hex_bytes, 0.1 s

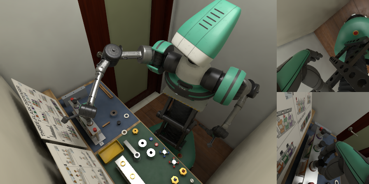R -282 805 511, -2 100 1, -44 -2 90, 18, tips 11 29 124, 25 61 126, 6 63 125, -10 43 56, -22 42 51. L 470 1098 600, -38 54 75, -70 -70 15, 96, tips 15 12 123, 21 -106 124, 4 -106 125, -13 -107 122, -28 -104 102. Base. Camera 1846, 0 76 66, 100 0 0

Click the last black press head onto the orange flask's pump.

800800800800800800CCF7F97F38027FE810801800816803800800800800800800800800800800800800000800800800800800800800800800800800800800800800800800800
